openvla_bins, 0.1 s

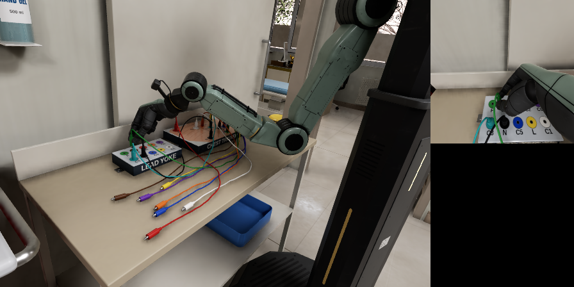R -263 -18 832, -53 85 -1, -54 -33 77, 0, tips 17 43 148, 22 69 150, 8 54 76, -14 52 67. Base. Camera 424, 9 -91 -40

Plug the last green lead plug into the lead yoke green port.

125 129 127 128 129 128 0 128 128 128 128 128 128 128 128 128 128 128 128 128 128 128
